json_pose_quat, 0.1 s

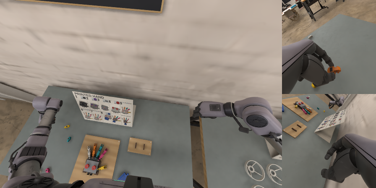R 350 -309 298, 0 0 -100, 9 100 0, 13, tips 15 27 124, 22 66 125, 5 44 74, -11 40 66, -27 38 59. L 246 709 84, 7 16 -98, 98 -20 4, 3, tips 14 -34 124, 22 -60 125, 5 -43 64, -12 -42 57, -27 -38 53. Base. Camera 218 6 843, 39 4 -92, 11 -99 0
{"right": {"position": [0.350, -0.309, 0.298], "rotation": [0.000, -0.046, -0.999, -0.002], "gripper": 0.013, "thumb": [0.015, 0.027, 0.124], "index": [0.022, 0.066, 0.125], "middle": [0.005, 0.044, 0.074], "ring": [-0.011, 0.040, 0.066], "little": [-0.027, 0.038, 0.059]}, "left": {"position": [0.246, 0.709, 0.084], "rotation": [0.039, -0.771, -0.631, -0.079], "gripper": 0.003, "thumb": [0.014, -0.034, 0.124], "index": [0.022, -0.060, 0.125], "middle": [0.005, -0.043, 0.064], "ring": [-0.012, -0.042, 0.057], "little": [-0.027, -0.038, 0.053]}, "base": [0.000, 0.000, 0.000]}

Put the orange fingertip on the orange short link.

{"right": {"gripper": 0.014, "little": [-0.027, 0.037, 0.059]}, "left": {"gripper": 0.000, "thumb": [0.017, -0.047, 0.120], "index": [0.021, -0.045, 0.119], "middle": [0.005, -0.044, 0.063], "ring": [-0.012, -0.043, 0.056], "little": [-0.027, -0.039, 0.052]}, "base": [0.000, 0.000, 0.001]}
